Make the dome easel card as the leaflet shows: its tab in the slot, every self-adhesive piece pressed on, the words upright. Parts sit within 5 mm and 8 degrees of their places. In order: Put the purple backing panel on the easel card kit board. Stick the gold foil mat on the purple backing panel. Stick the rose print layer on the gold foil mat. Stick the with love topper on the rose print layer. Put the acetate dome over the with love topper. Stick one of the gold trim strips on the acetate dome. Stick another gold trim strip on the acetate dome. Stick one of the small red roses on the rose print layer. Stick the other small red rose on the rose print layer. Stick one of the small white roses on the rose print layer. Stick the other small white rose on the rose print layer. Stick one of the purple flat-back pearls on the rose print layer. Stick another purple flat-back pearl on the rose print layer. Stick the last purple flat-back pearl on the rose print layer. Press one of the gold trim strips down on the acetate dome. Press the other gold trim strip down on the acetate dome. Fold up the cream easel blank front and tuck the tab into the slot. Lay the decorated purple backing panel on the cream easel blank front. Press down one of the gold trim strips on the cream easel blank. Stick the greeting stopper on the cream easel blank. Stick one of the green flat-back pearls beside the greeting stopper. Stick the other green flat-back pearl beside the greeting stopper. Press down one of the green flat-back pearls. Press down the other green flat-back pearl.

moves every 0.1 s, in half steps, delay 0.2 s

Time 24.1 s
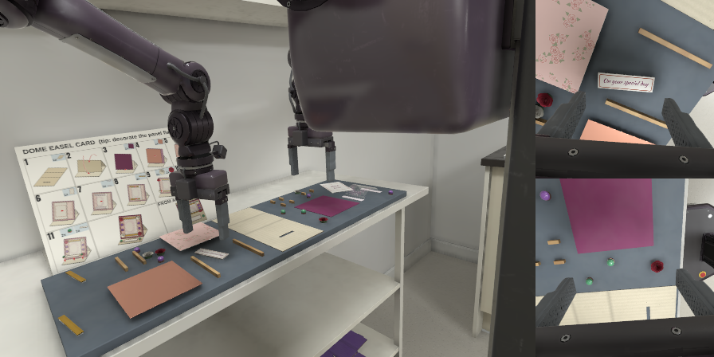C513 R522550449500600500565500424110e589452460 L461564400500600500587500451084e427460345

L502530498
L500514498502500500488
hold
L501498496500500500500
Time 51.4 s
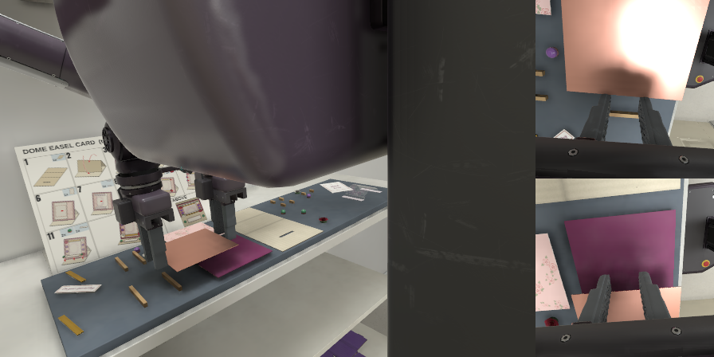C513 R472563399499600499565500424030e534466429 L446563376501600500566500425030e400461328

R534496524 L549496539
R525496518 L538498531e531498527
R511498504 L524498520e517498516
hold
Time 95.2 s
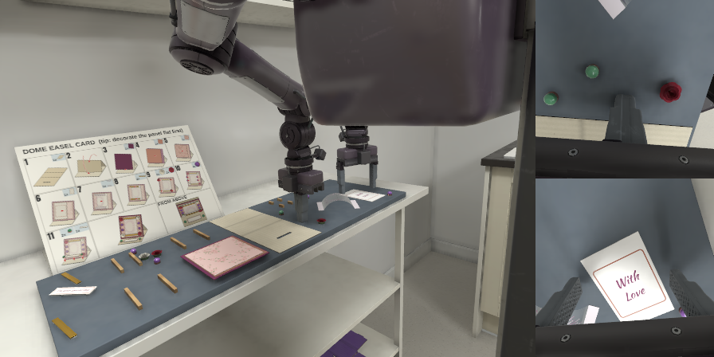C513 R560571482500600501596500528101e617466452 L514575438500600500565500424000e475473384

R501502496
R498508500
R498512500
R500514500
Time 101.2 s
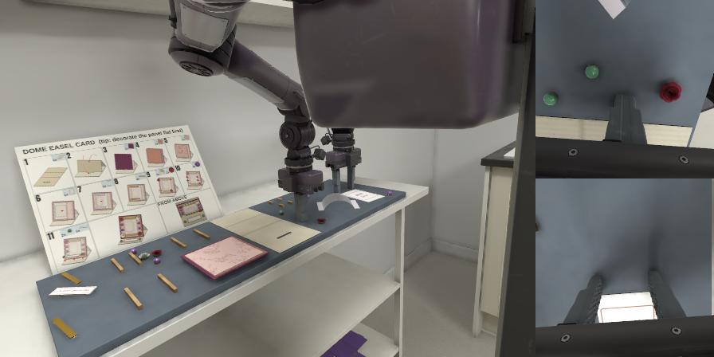C513 R552575495499600501583500555050e606468457 L514575438500600500565500424000e474474384

R512500480
R512500482
hold
hold
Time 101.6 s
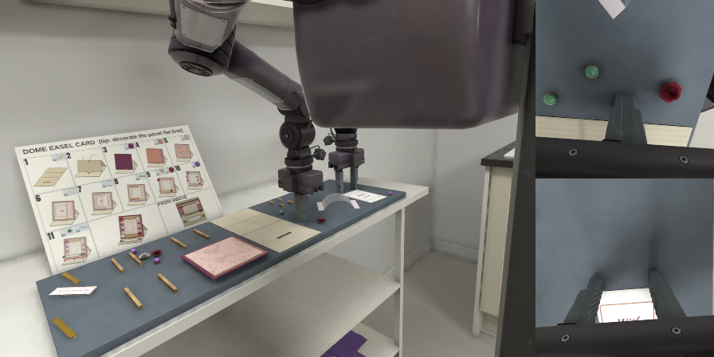C513 R554575491499600501583500555050e608468456 L514575438500600500565500424000e474474384

R498500498
hold
hold
R506500491
R510500482
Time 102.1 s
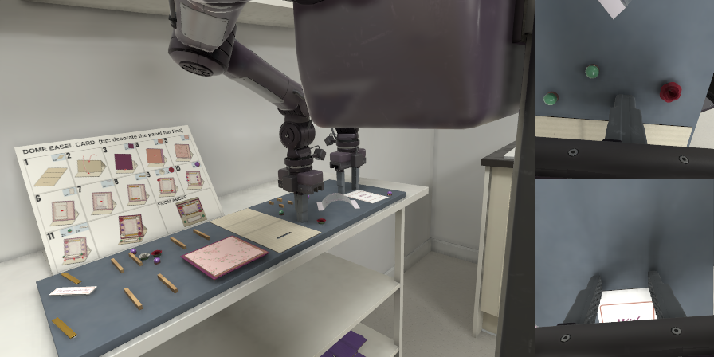C513 R555575491499600501583500555050e610468456 L514575438500600500565500424000e474474384

R513502478
R515502477
R515502477
R512502480
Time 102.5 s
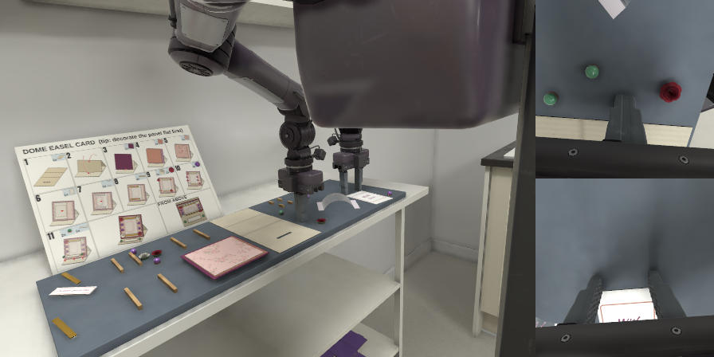C513 R557575487499600501583500555050e612468454 L514575438500600500565500424000e474474384

R507502487
hold
hold
hold
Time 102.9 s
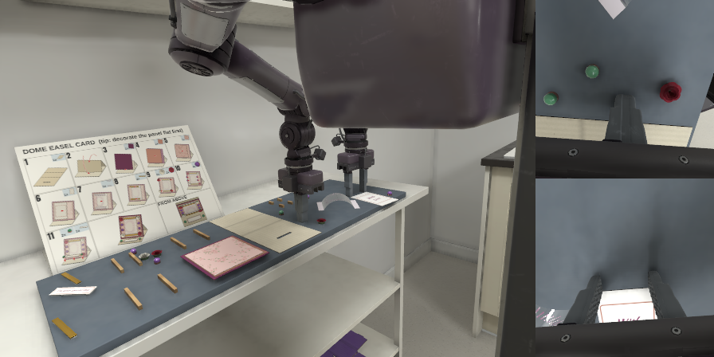C513 R559575484499600501583500555050e616468453 L514575438500600500565500424000e474474384

R506502491
R512502482
R515502479
R513502478
R513502478
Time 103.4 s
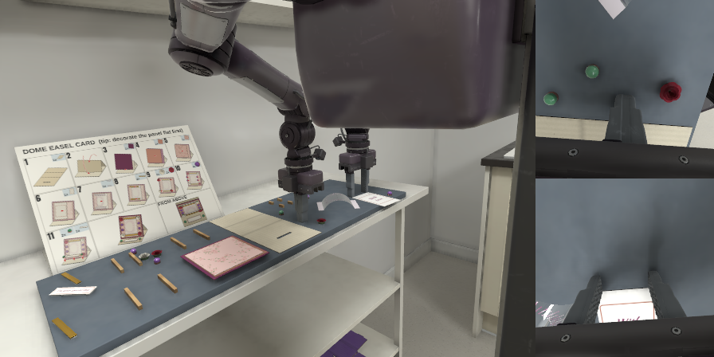C513 R560575482499600501583500555050e618467452 L514575438500600500565500424000e474474384

R513502478
R507502487
hold
hold
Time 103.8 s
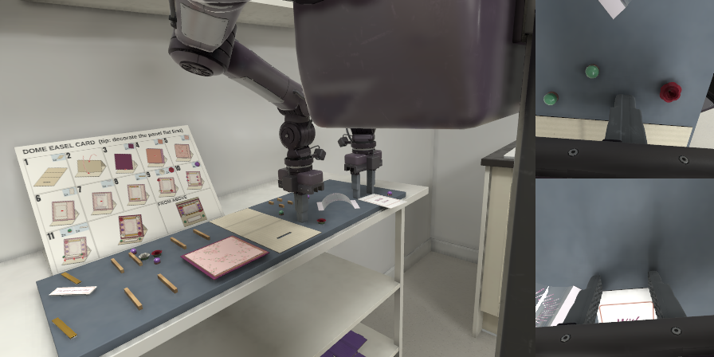C513 R563575478499600501583500555050e621467450 L514575438500600500565500424000e474474384

R497490503 L499500494
R497476505 L499480494
R504460489 L499446494
R520450463500500500530 L492424488500500500540
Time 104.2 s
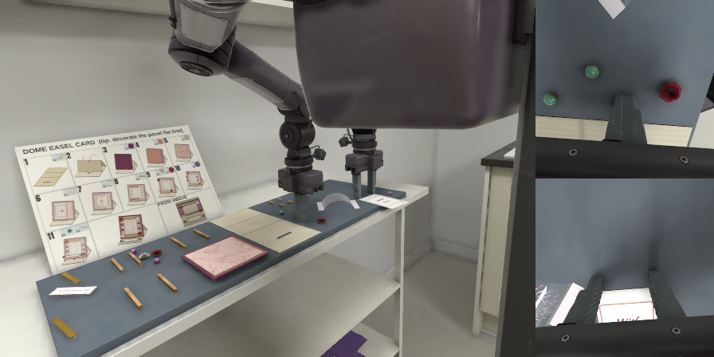C513 R563574478499600501583500555050e622467449 L513575438500600500565500424000e474474384

R538458438 L465434462500500500540
R546472426 L434458437500500500540e419454467
R542482429 L410480422500500500540e408454450
R532486445 L404494414500500500540e405468437
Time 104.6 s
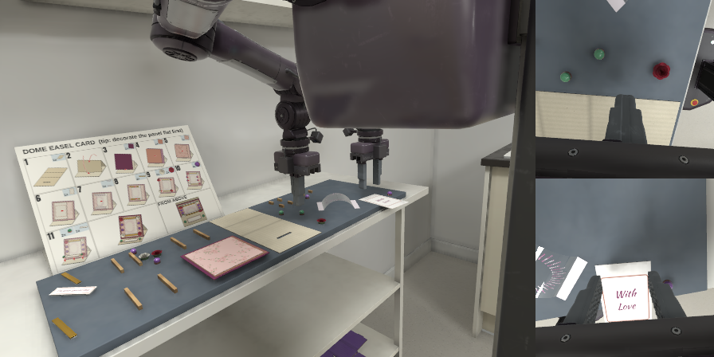C513 R568565472499600501583500555050e630465443 L510562435500600500565500424000e466467381

R518494471 L402502412500500500540e413486428
R506500491 L404504414e420486422
L406502415e423494410
L404498414e429502401
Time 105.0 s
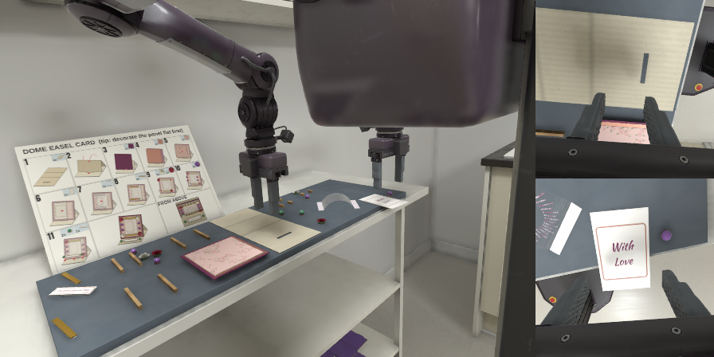C513 R575562460499600501583500555080e639464434 L489559417500600501565501424049e444459367

L405502410e438496395
L403502410e451492394
L402500412e462490390
L404500412e473490388
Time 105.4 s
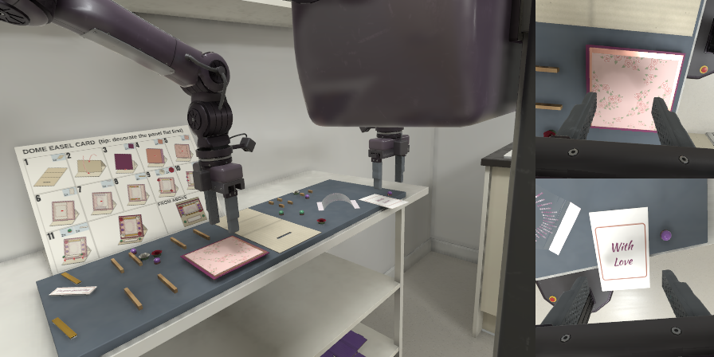C513 R575562460499600501583500555080e639464434 L468560398500600500565500424060e428457345

L404502412e483492388
L404500414
L404500414
L406502415
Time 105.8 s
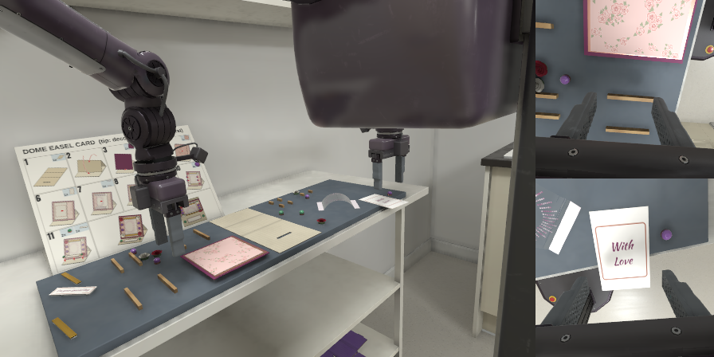C513 R575562460499600501583500555080e639464434 L446560379500600500565500424060e421455318

L420502426e513522411
Re495504505 L435500439e514524435
R500500498 L462500465
L490498490
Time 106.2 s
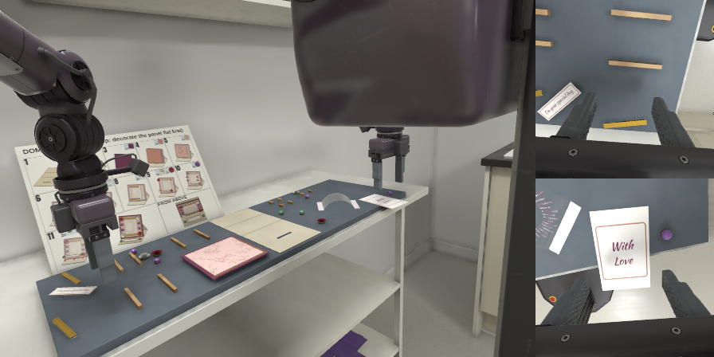C513 R575562460499600501583500555080e639463435 L426560361500600501565500424060e423458295

L502498500
hold
hold
hold
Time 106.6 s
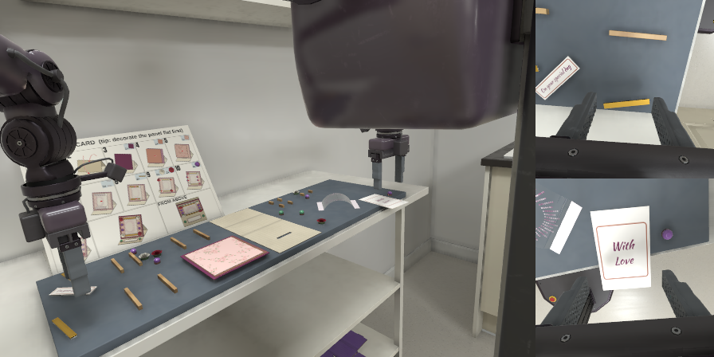C513 R575562460500600501583500555080e639464434 L421560357500600500565500424060e424459290

hold
R503498497
hold
hold
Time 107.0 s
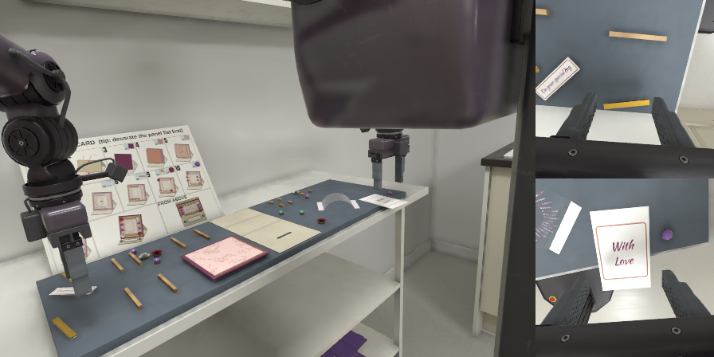C513 R575562460500600501583500555080e639464434 L421560357500600500565500424060e424459290

R500500498
hold
R503512495
R507534487
R510548484
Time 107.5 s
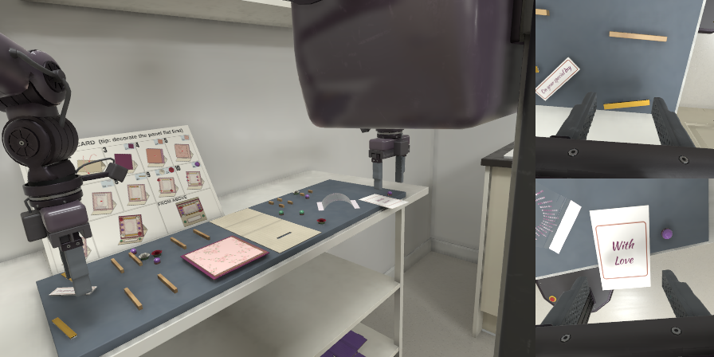C513 R575562460499600501583500555080e639464434 L421560357500600500565500424060e424459290

R510552484498500500500
R506542489
R503522495
R500506498
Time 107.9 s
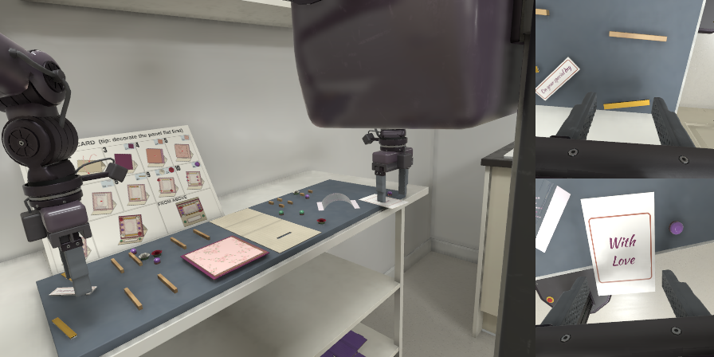C513 R577572457500600500583500555080e637465436 L421560357500600500565500424060e424459290

hold
R502500498
R502500498500500500497
hold
hold
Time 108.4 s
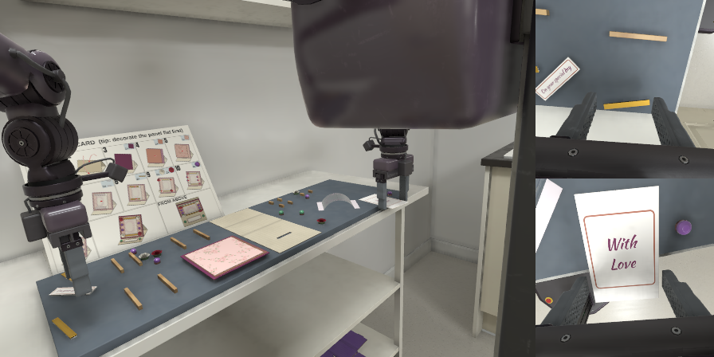C513 R577575457500600500583500555080e636465437 L421560357500600500565500424060e424459290

R500498498502500500497
hold
R501498496500500500497
hold
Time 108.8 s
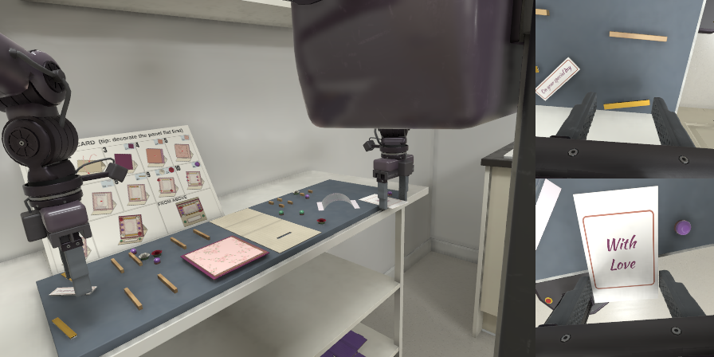C513 R577575457500600500583500555074e637465437 L421560357500600500565500424060e424459290

R500500498500500500497
hold
hold
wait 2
R500474498
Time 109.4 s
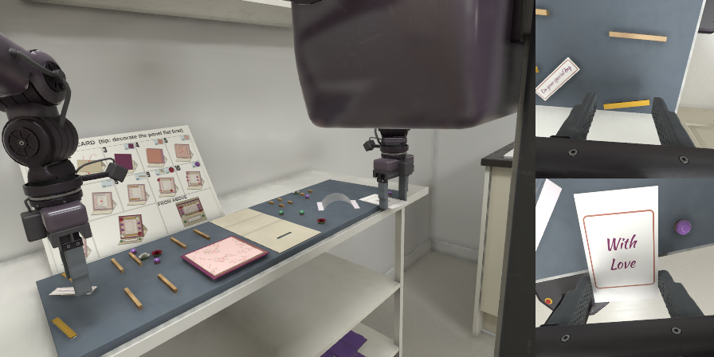C513 R577575457500600500583500555071e636465437 L421560357500600500565500424060e424459290

R497448495
R475436482
R450444467500498500500
R422468453500496498500
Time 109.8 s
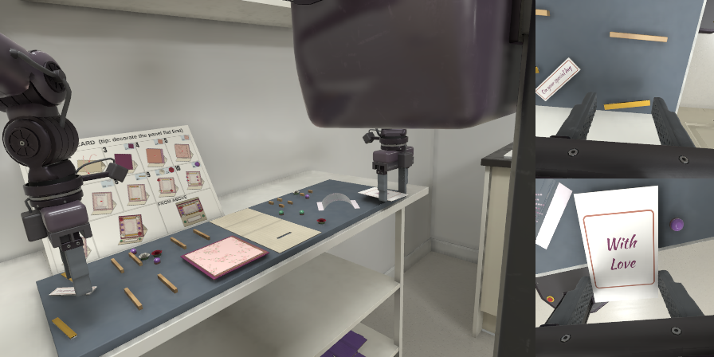C513 R576568456500600500584500555072e638464435 L421560357500600500565500424060e424459290

R403490445500496498500e418506577
R398500440498496500500e401504579
R399500438e387504572
R401498436500496500500e376506564
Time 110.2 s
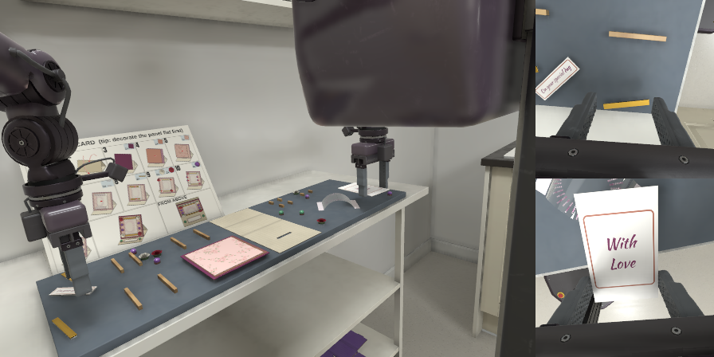C513 R558562445500600500582499557071e628465444 L421560357500600500565500424060e424459290

R401498436
R401500438500496502500
R399500436e357500521
R399498438500496500500e351492507
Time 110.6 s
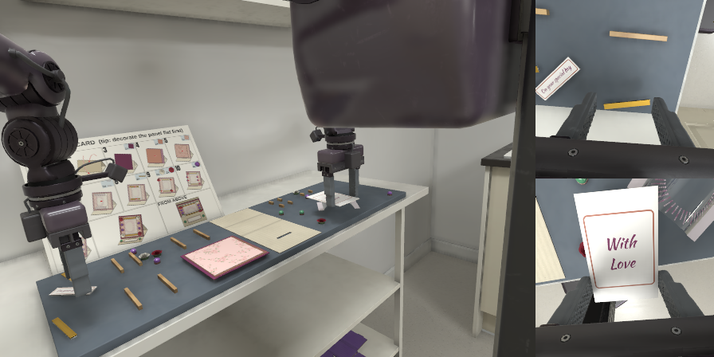C513 R535562432501600500580499559071e601467458 L421560357500600500565500424060e424459290

R398498440500496500500e355484492
R399498438500496502500e366486478
R401498438500496502500e376492466
R403498438500496502500
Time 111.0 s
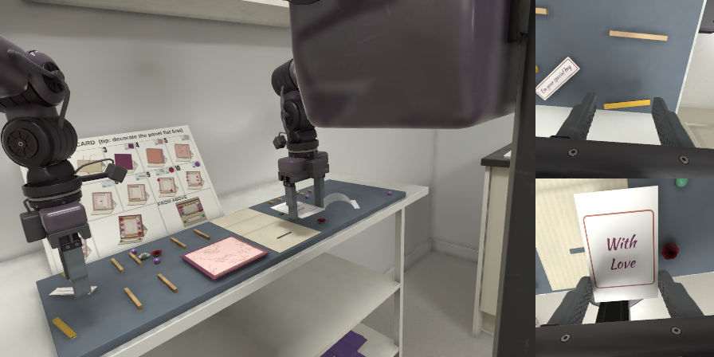C513 R512563418501600500579499562071e569466460 L421560357500600500565500424060e424459290

R403498438500496502500
R403500438500496500500
R404498441500496500500e404496431
R417498448500496502500e422480434
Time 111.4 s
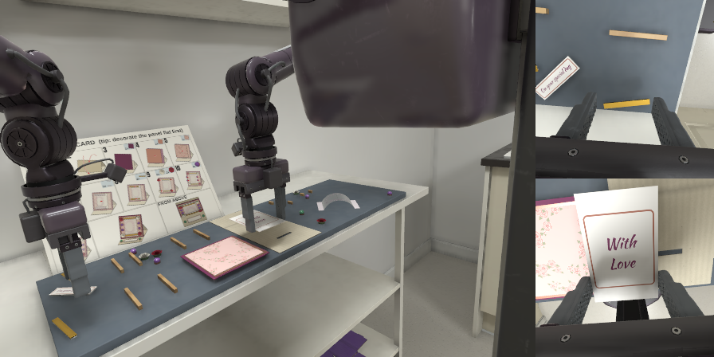C513 R489562405501600500577500564071e543466451 L421560357500600500565500424060e424459290

R433498459
R466498478
hold
hold
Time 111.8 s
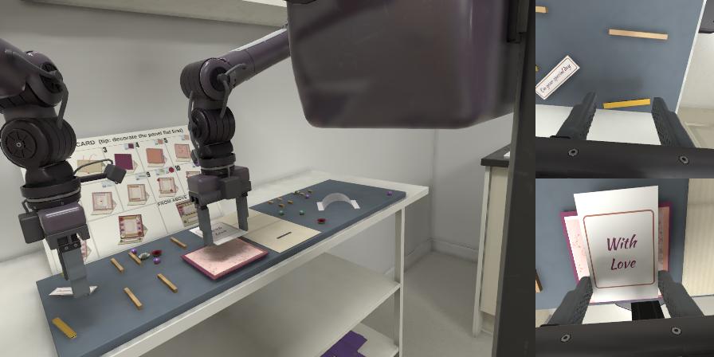C513 R471562394501600500576500565071e526464437 L420560357500600500565500424060e424459290

R504498501
R503502497
R509514488
R516528483
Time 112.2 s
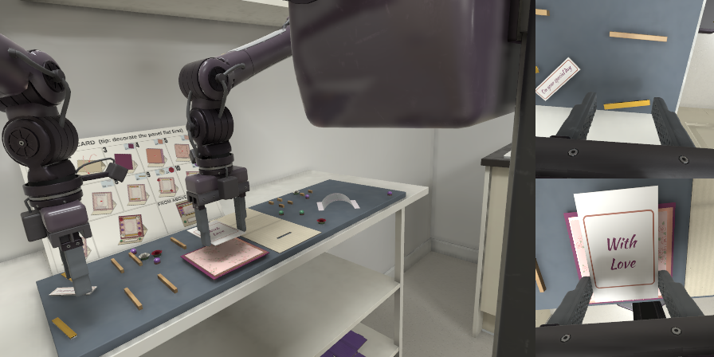C513 R471562394500600500576500565071e525464436 L421560357500600500565500424060e424459290

R518536483
R517536487
R509522494
R504510499500500500506
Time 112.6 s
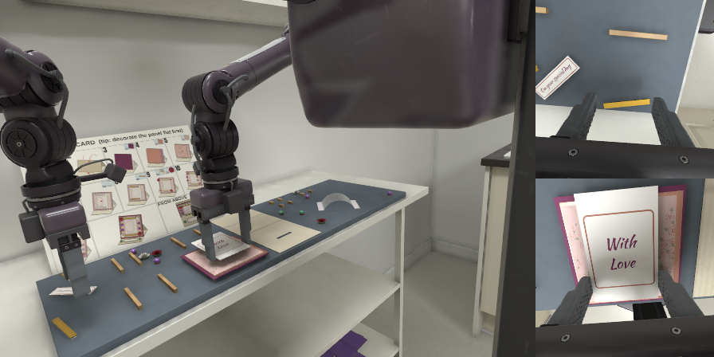C513 R474569391500600500576500565071e524468435 L421560357500600500565500424060e424459290

hold
R504500499
hold
hold
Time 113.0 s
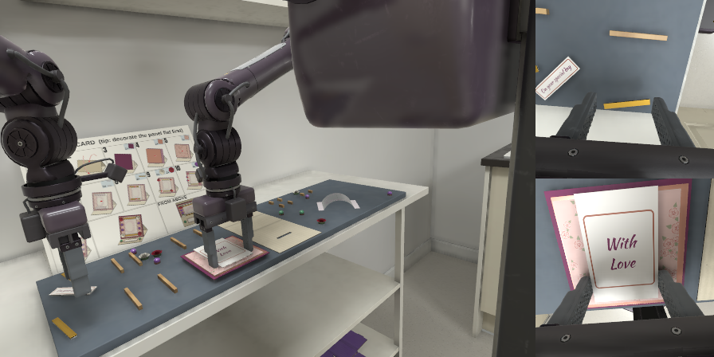C513 R474572390500600500576500565071e524470435 L421560357500600500565500424060e424459290

hold
R499496504
R480490524
R464486544
R475488533
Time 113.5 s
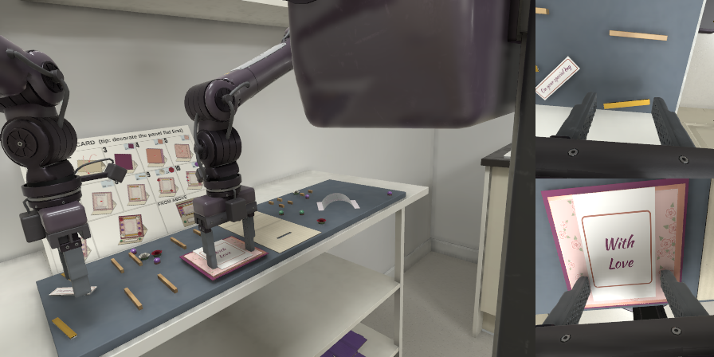C513 R474572391500600500576500565077e524470435 L421560357500600500565500424060e424459290

hold
hold
R504500499500500502497
hold
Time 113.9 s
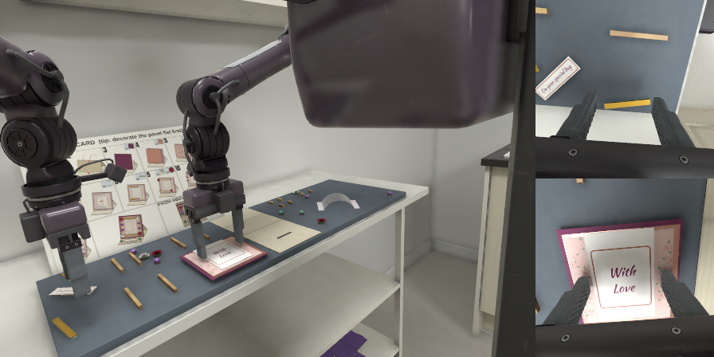C513 R469570397500600500576500565077e524468435 L421560357500600500565500424060e424459290

hold
hold
R502498498500500500497
hold
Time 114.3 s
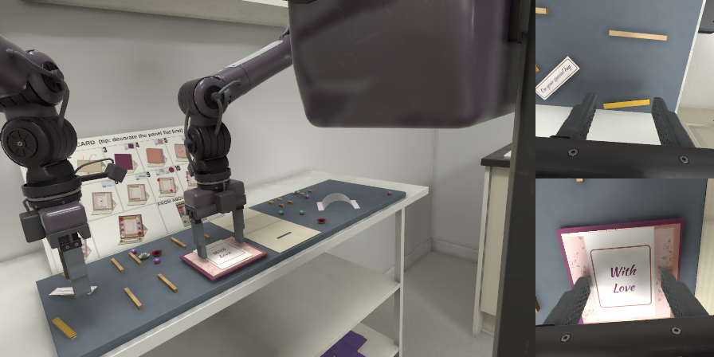C513 R469570397500600500576501565075e524468435 L421560357500600500565500424060e424459290

R504498499500500500497
hold
R504498501500500500497
hold
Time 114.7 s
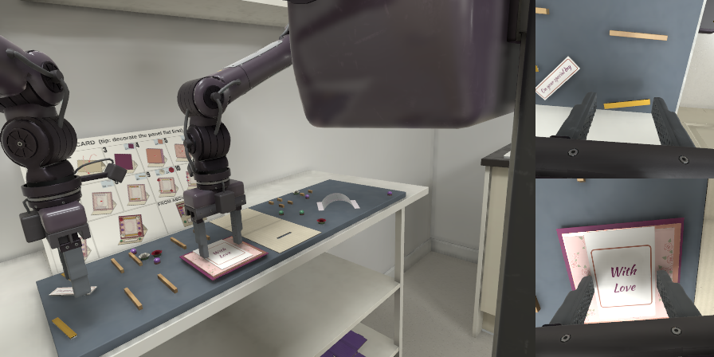C513 R469570397500600500576500565069e524468435 L421560357500600500565500424060e424459290

R502498500500500500497
hold
R504498499502500500497
hold
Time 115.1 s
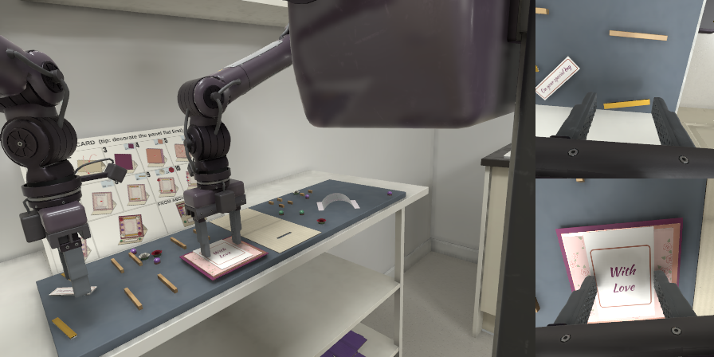C513 R469570397500600500576500565063e524468435 L421560357500600500565500424060e424459290

R502500498500500500497
R502500500
R504498501500500500497
R504498501
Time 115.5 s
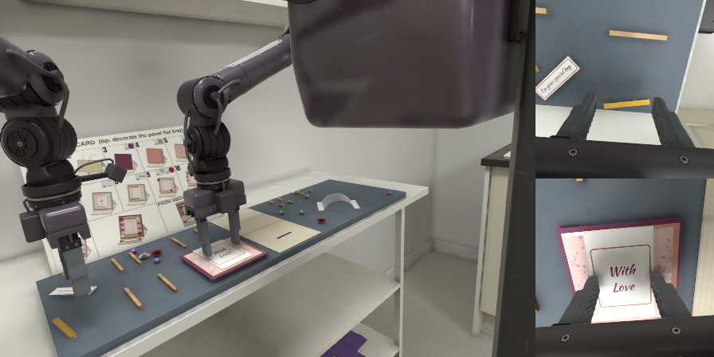C513 R469570397500600500576500565057e524468435 L421560357500600500565500424060e424459290

R502498498500500502497
hold
R504500501500500500500
R504506501
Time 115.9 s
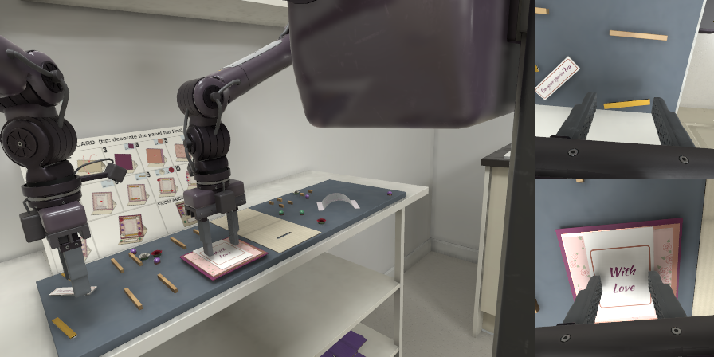C513 R469570397500600500576500565051e524468435 L421560357500600500565500424060e424459290

R502510498
R502512498
R502512500500500500497
hold
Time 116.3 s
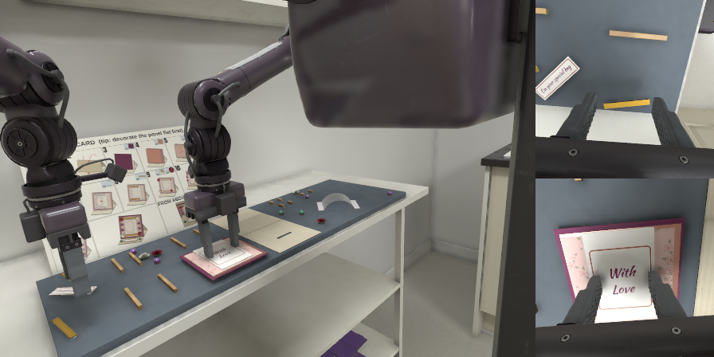C513 R469571397500600500576500565051e524469435 L421560357500600500565500424060e424459290

hold
hold
hold
hold
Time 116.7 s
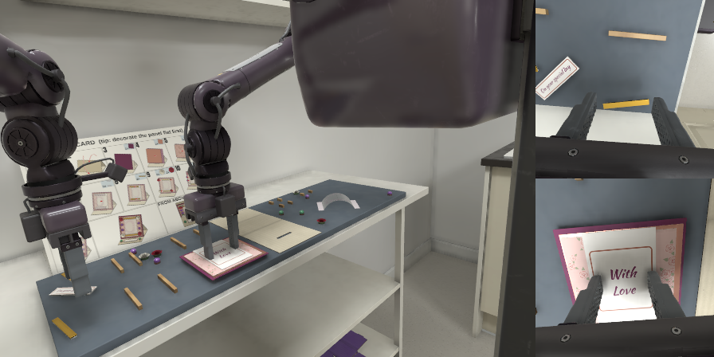C513 R469571397500600500576500565049e524470434 L421560357500600500565500424060e424459290

hold
R504508501
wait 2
R505480503
R512452509500498500529
R539450537500488500500
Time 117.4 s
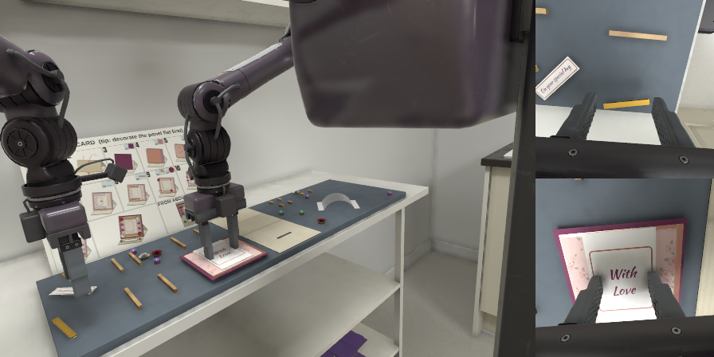C513 R469571397500600500576500566048e524470434 L421560357500600500565500424060e424459290

R572464566500478500500e562460562
R591482583500472500500e580462568
R594494587500470500500e587472561
R594500589500468500500e595476555
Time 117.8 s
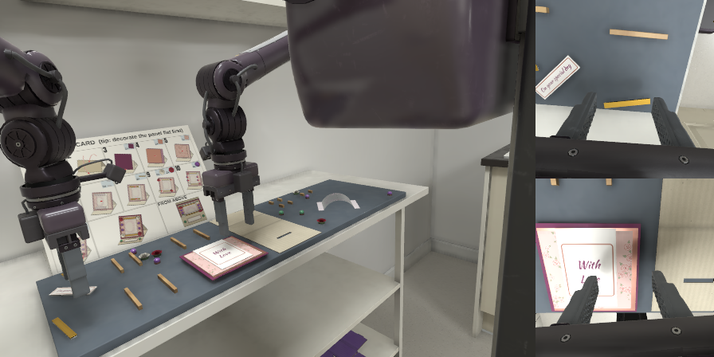C513 R479562407500600500567500574066e532462443 L421560357500600500565500424060e424459290

R592500587500468500500e597476545
R592498587500470500500
R594498589500470500500
R595500590500470500500
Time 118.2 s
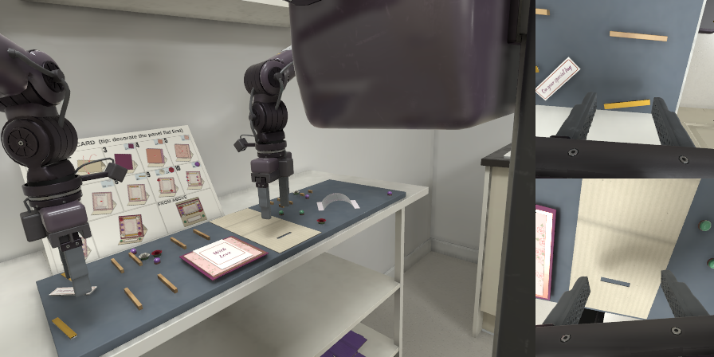C513 R500562427500600500548500588078e554456456 L421560357500600500565500424060e424459290

R595500590500470500500e612504511
R594500587500468498500e618524504
R592500587500470498500e610524495
R580500576500474500500e588518488
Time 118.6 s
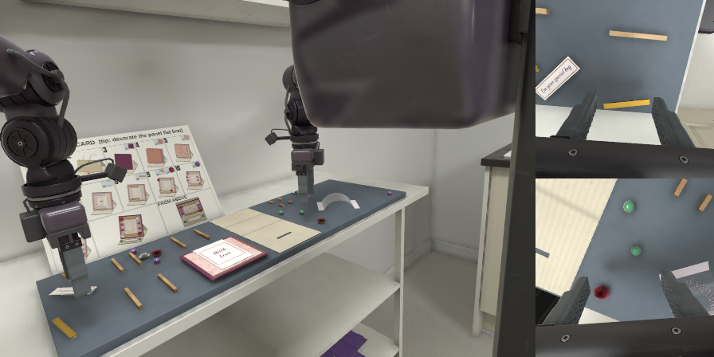C513 R520562447499600500526500597078e580454461 L421560357500600500565500424060e424459290

R563498560502478500500e564514487
R536500532502488498500e528506494
R512500509500496498500
hold
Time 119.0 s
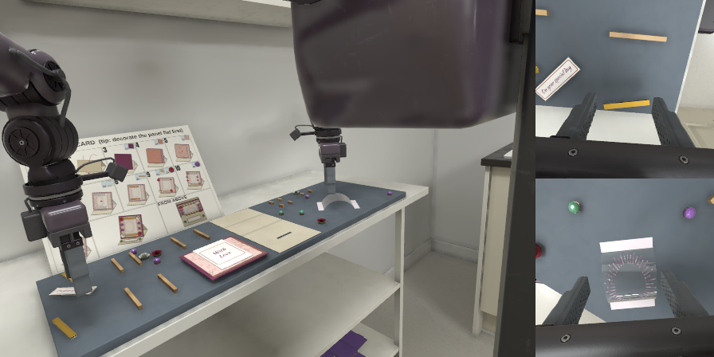C513 R536562463499600500508500600078e601458458 L421560357500600500565500424060e424459290

hold
R515520495
R528542496
R521548496
